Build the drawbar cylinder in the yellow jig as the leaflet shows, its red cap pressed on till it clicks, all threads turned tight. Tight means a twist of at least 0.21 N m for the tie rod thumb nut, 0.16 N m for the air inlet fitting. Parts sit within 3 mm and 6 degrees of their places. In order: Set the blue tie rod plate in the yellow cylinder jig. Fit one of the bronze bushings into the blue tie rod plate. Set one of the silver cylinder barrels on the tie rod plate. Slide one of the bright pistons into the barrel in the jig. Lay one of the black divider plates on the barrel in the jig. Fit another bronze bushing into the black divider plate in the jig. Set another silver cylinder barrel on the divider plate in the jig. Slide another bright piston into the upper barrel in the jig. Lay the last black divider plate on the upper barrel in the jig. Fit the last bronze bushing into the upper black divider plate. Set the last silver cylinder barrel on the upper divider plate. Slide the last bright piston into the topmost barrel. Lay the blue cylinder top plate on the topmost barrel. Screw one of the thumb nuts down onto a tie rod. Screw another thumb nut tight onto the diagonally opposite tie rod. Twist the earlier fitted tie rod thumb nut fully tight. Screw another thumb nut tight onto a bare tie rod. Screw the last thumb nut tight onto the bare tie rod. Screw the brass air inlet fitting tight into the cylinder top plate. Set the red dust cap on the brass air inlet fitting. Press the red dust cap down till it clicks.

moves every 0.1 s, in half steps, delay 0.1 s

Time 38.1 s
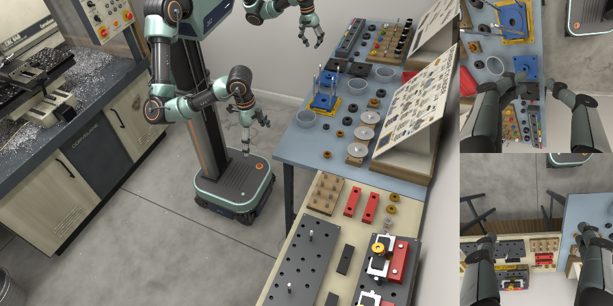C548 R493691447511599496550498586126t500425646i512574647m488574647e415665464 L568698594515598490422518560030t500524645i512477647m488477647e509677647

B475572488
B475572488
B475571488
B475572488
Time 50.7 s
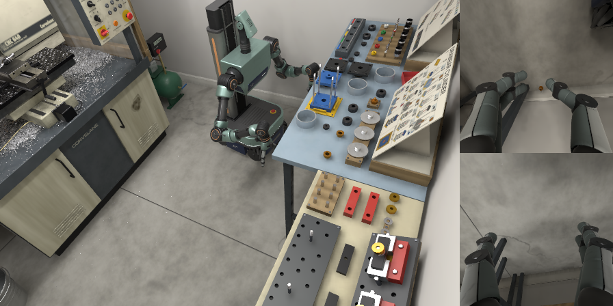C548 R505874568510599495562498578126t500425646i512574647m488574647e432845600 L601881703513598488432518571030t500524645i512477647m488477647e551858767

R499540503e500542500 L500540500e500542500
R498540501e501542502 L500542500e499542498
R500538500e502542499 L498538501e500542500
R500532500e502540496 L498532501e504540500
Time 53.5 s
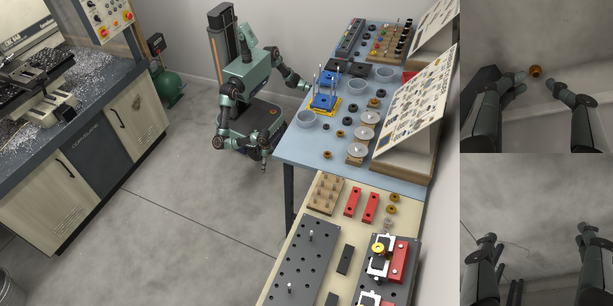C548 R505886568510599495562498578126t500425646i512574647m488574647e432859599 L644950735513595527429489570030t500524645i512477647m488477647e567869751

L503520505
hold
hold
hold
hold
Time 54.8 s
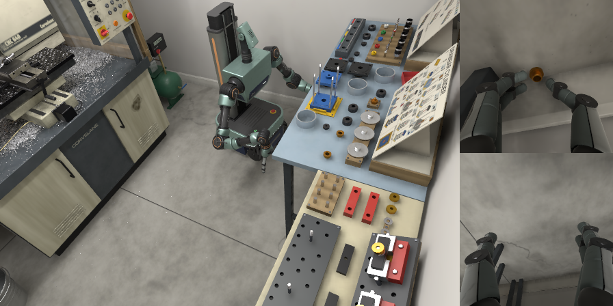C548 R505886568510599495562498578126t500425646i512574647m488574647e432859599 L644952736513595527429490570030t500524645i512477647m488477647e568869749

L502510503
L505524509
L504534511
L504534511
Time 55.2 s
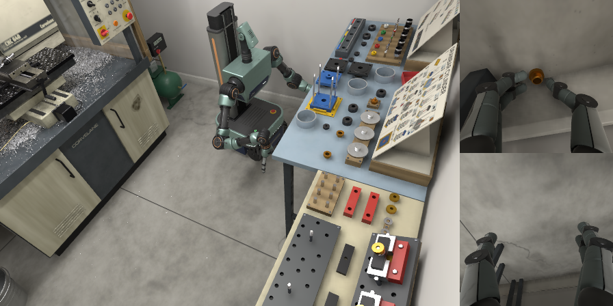C548 R505886568510599495562498578126t500425646i512574647m488574647e432859599 L645956737513595527429490570030t500524645i512477647m488477647e570868747

L503530510
L503518505501500497500
L501508502
hold
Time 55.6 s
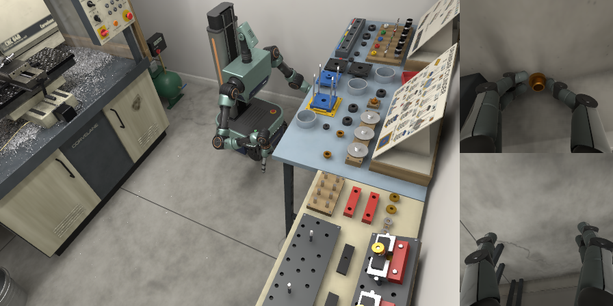C548 R505886568510599495562498578126t500425646i512574647m488574647e432859599 L646960738515595527429491570029t500524645i512479645m488477647e572867744

L496506505501500502500i500497501
Li500496502
L496504505
Lt500496500i500500502m500504500
L494500501t500495500i500502502m500505500
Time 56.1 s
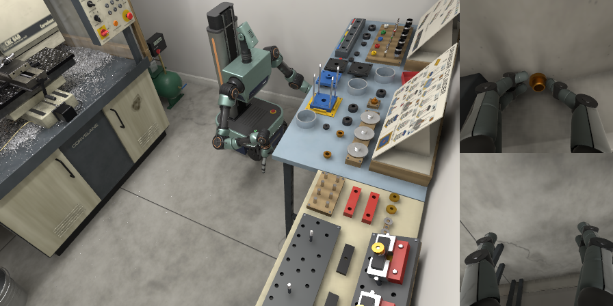C548 R505886568510599495562498578126t500425646i512574647m488574647e432860599 L646960738514595527430491570028t500524645i512479645m488477647e572867745

L492496498t500495500i500502501m500505500
L492496498t500495500i500504500m500505500
Lt500495500i500505500m500505500
Lt500497500i500505500
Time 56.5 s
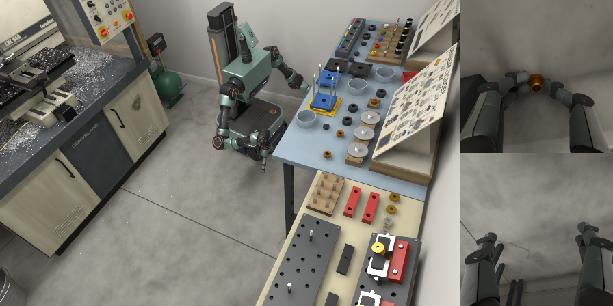C548 R506886568510599495562498578126t500425646i512574647m488574647e432860599 L645960738514595528429490570018t500518645i512482646m488483647e571867745

L500496500t500496499i500502499m500503499
L498490497t500492496i500505498m500507497
L497478495t500489495i500506497m500509496
L497464490m500509496
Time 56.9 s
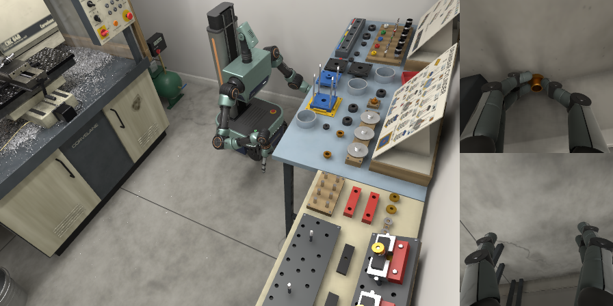C548 R506886568510599495562498578126t500425646i512574647m488574647e432859599 L645958737514595528429490570010t500513644i512488645m488484647e570868746

L495454487i500504499m500511496
L493454488t500491497i500504499m500513495
L494460490t500490496i500504499m500514495
L497474495m500515495
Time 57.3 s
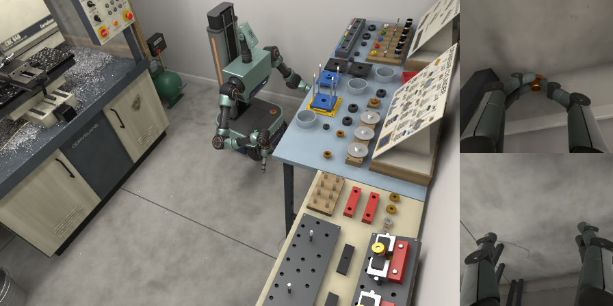C548 R505886568510599495562498578126t500425646i512574647m488574647e432859599 L644950735514595528430490570007t500512644i512492643m488483646e567870750

L499490498t500491497
L500498500t500492497m500514495
Lt500509504i500492504m500493503
Lt500510504
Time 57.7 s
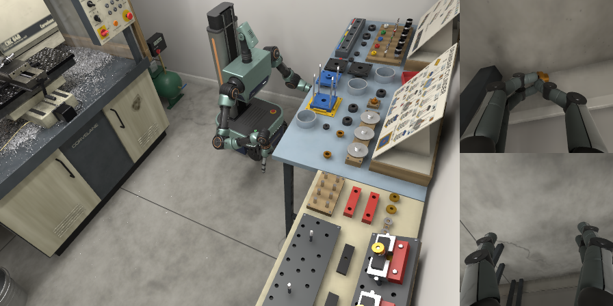C548 R505886568510599495562498578126t500425646i512574647m488574647e432859599 L643948734514595528429490570000t500507642i512492644m488494643e567870751

hold
hold
Li500499500
hold
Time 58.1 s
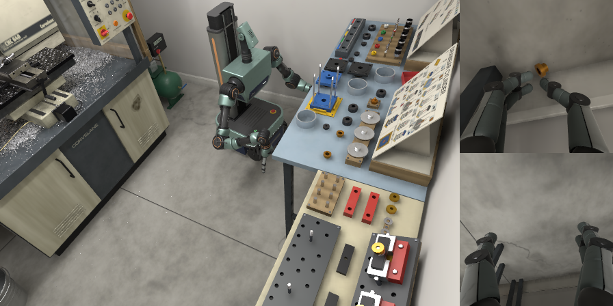C548 R505886568510599495562498578126t500425646i512574647m488574647e432860599 L643948734514595528429490570011t500514645i512486647m488487646e567870750

hold
hold
hold
hold
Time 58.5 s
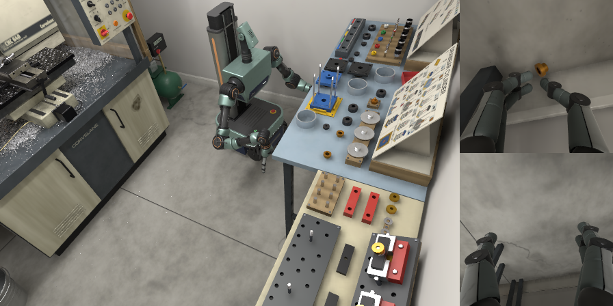C548 R505886568510599495562498578126t500425646i512574647m488574647e432860599 L643948734514595528429490570011t500515645i512486647m488487646e567870750

L495500503496496493500t500504500i500496500m500496500
L490500506492490484500t500509500i500492500m500491500
L485502509488488477500
L485504509487486475500i500495500
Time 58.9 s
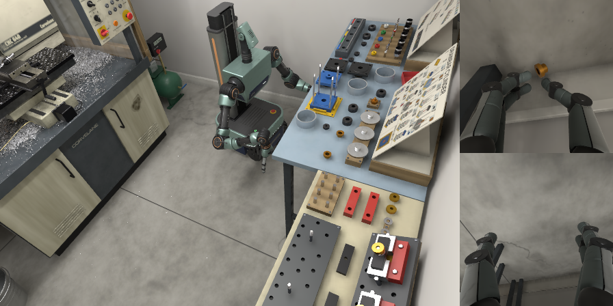C548 R505886568510599495562498578126t500425646i512574647m488574647e432859599 L642948735522595524425501566024t500522645i512480647m488480646e561871756

L481506511485484474500
L483504510485486474500
L483504510485486474500
L482504509483486475500
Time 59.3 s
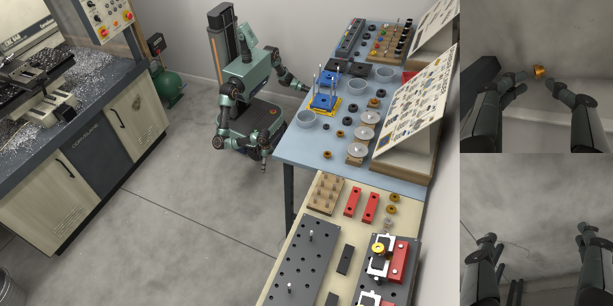C548 R505886568510599495562498578126t500425646i512574647m488574647e432860599 L639949737535592518421519558028t500523645i512478647m488478646e552873766

L483504510483486475500
L486506508484488477500
L497514507488492484500
L506522506492496491500
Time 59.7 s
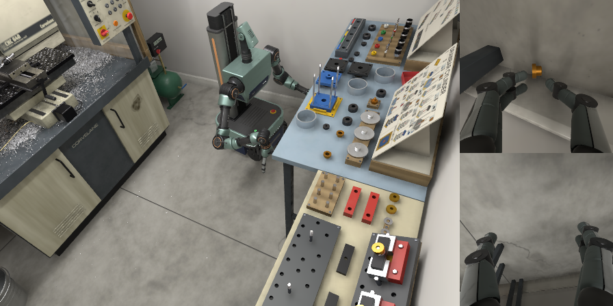C548 R505886568510599495562498578126t500425646i512574647m488574647e432860599 L636952739550586511421540546028t500523645i512478647m488478646e544873772

L512524504
L513522502
L513518502
L511516503
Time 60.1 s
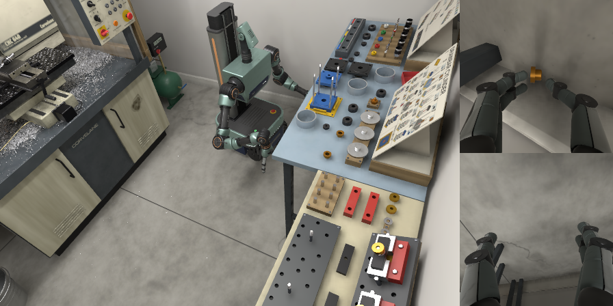C548 R505886568510599495562498578126t500425646i512574647m488574647e432860599 L638956739551585510421542545028t500523645i512478647m488478646e546873769

L508514502
L505510501
L504504500
hold
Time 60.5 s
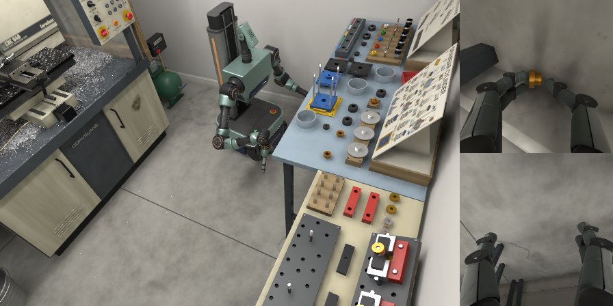C548 R505886568510599495562498578126t500425646i512574647m488574647e432860599 L640959739551585510421542545028t500523645i512478647m488478646e548874767

hold
L498500501
Lt500496500i500504500m500504500
L504502500504500507500i500505500
L508502498507500512500t500496500i500505500m500505500
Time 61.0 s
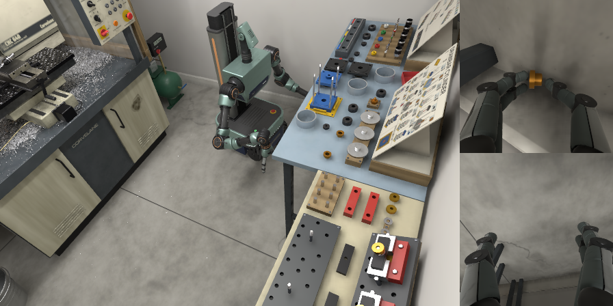C548 R505886568510599495562498578126t500425646i512574647m488574647e432860599 L640959740550586511420540545023t500521645i512481647m488480646e548874766

Lt500496500i500505500m500505500
L502498499t500496500i500505500m500505500
Lt500501500i500505500m500505500
L500496500t500497499i500503499m500502499
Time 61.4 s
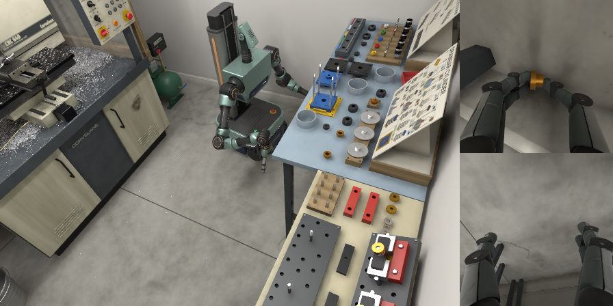C548 R505886568510599495562498578126t500425646i512574647m488574647e432860599 L641960739547587513419536546017t500519646i512485647m488484647e550874764

L495488499t500491496i500506497m500505497
L488478496498498501500t500485494i500509495m500508496
L484474489497492502500t500489496i500507497m500507497
L480474482495484503500i500507498m500508498
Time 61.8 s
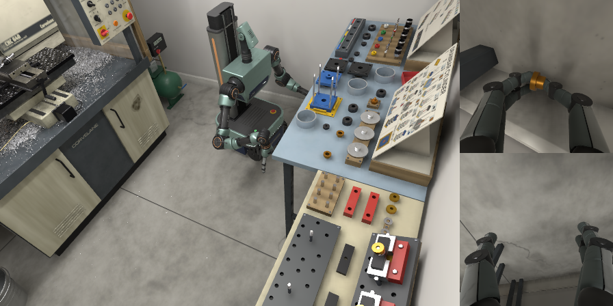C548 R505886568510599495562498578126t500425646i512574647m488574647e432860599 L639956738546588513418536544011t500515644i512488645m488486645e549874766

L473478467490470503500t500489496i500509497m500509497
L469484456484458505500
L467488450483450503500t500488495i500510496m500510496
L466488448484446505500
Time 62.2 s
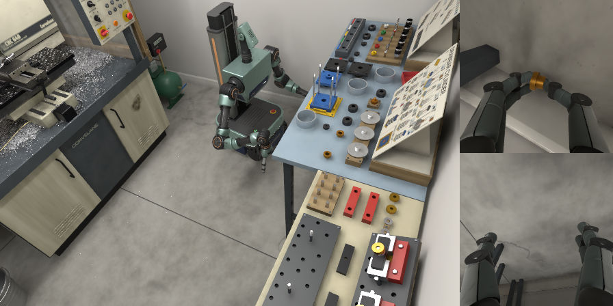C548 R505886568510599495562498578126t500425646i512574647m488574647e432860599 L632953728538591517407537510011t500515644i512488646m488486646e546876761

L466490451484446505500
L467492452486446504500
L467496457488446503500
L468498459489444502500
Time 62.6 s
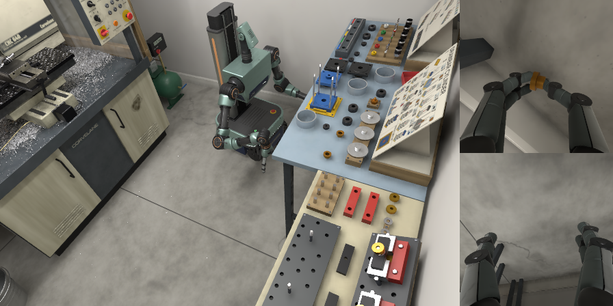C548 R505886568510599495562498578126t500425646i512574647m488574647e432860599 L625952719529594520409534475011t500515644i512488646m488486646e545878752

L467500461492444502500
L469498460492446502500
L468498459493444500500
L468500459495444499500
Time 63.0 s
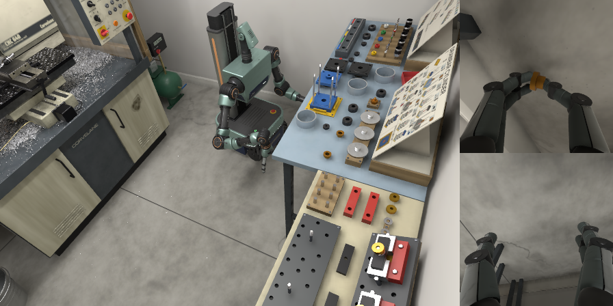C548 R505886568510599495562498578126t500425646i512574647m488574647e432860599 L617952710518595525431530435011t500515644i512488646m488486646e545879742

L469500460497444499500
L469500460497442499500
L469498460499444498500
L469498460501444497500
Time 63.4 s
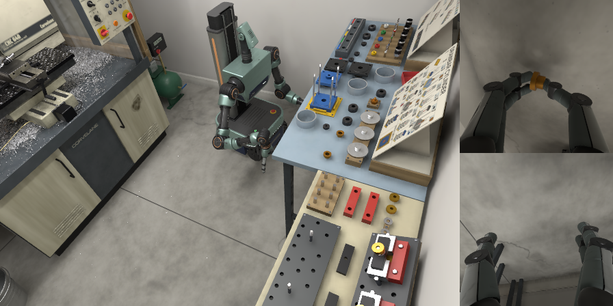C548 R505886568510599495562498578126t500425646i512574647m488574647e432860599 L611952703508595529459530414011t500515644i512488646m488486646e545878733

L468500459502444496500
L468500459503444498500
L469500460505444497500
L471500464506448494500
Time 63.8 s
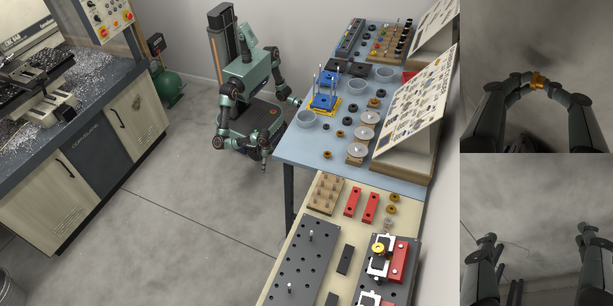C548 R505886568510599495562498578126t500425646i512574647m488574647e432860599 L604952694498594533498533406011t500515644i512488646m488486646e547876723

L474506469505458497500
L482514478505468497500
L490524487503482498500
L497528495499492498500
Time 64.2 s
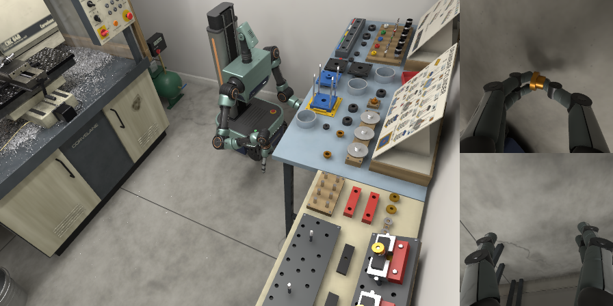C548 R505886568510599495562498578126t500425646i512574647m488574647e432859599 L600956689492593535521536409011t500515644i512488646m488486646e549873717

L499522498
L500514500
L500506500
hold
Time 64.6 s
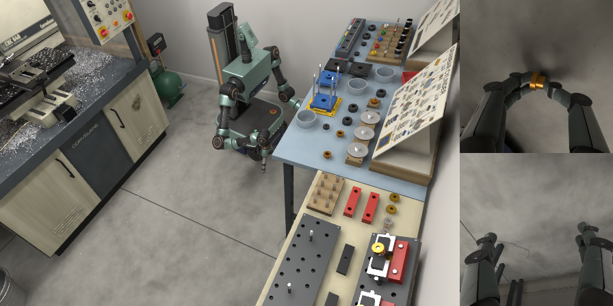C548 R505886568510599495562498578126t500425646i512574647m488574647e432859599 L600959689492594534523535409011t500515644i512488646m488486646e551872717

hold
L500500500t500491497i500507498m500507498
Lt500497499i500503499m500502499
Lt500501500i500499500m500499500
Lt500503500i500498500m500498500
L500498500t500504500i500497500m500497500
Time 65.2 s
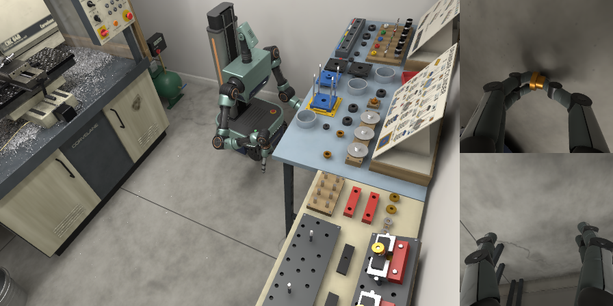C548 R505886568510599495562498578126t500425646i512574647m488574647e432859599 L600959689492594534523535409013t500516644i512486646m488485646e551872716

L500494500t500505500i500496500m500496500
L501484497t500513500i500487500m500489500
L502476492t500511501m500489501
L502466487498502501500i500491501
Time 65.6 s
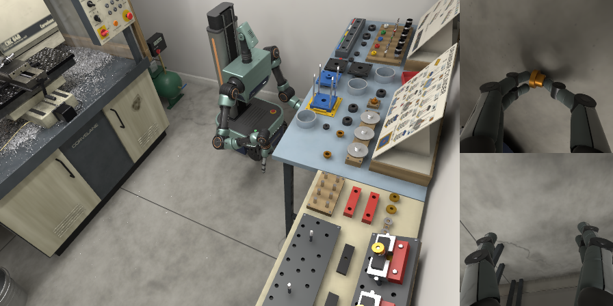C548 R505886568510599495562498578126t500425646i512574647m488574647e432859599 L600957688492594534523535409034t500527645i512476646m488475646e550873717

L503462489497506502500
L501470497488514503500i500498500m500498500
L500482507479522503500
L497488518467534503500i500499500
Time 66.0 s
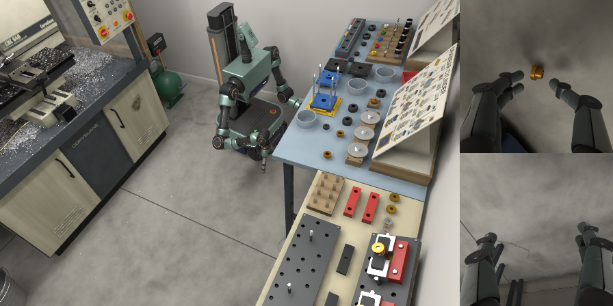C548 R505886568510599495562498578126t500425646i512574647m488574647e432859599 L601951687493596527513527405041t500530645i512472647m488471647e546875721

L496488521459544501500
L496488524457548498500
L496488524456550496500
L496490524455550492500
